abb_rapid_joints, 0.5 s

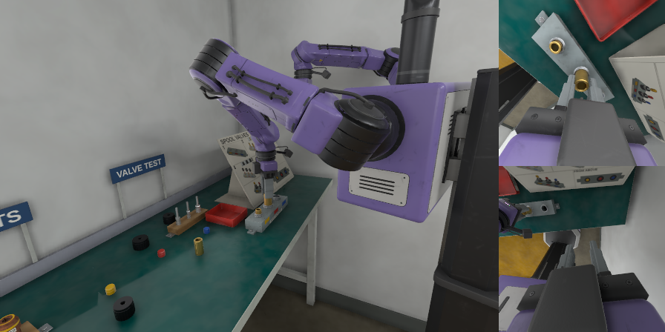R joints 138 43 66 100 -16 -117 67, 460 -181 347, 0 0 -100, 39 -92 0, 31. L joints 121 20 49 110 -49 -65 149, 435 66 88, 0 0 -100, 87 -50 0, 27. Torso joints 711. Base. Camera -122 651 419, 71 -65 -27, -68 -73 -5
T_ROB_R: MoveAbsJ [138.1,43.0,65.7,100.2,-16.3,-116.6,67.4], vmax, fine, tool0;
T_ROB_R: g_MoveTo 31.1;
T_ROB_L: MoveAbsJ [121.4,20.1,48.9,109.5,-49.3,-65.4,149.4], vmax, fine, tool0;
T_ROB_L: g_MoveTo 27.3;
Set_torso [711.0];
Set_base [0.0,0.0,0.0];

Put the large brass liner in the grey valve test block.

T_ROB_R: MoveAbsJ [138.1,43.1,65.7,100.3,-16.3,-116.6,67.5], vmax, fine, tool0;
T_ROB_L: MoveAbsJ [120.1,19.2,47.9,109.2,-51.2,-63.4,149.4], vmax, fine, tool0;
T_ROB_L: g_MoveTo 17.0;
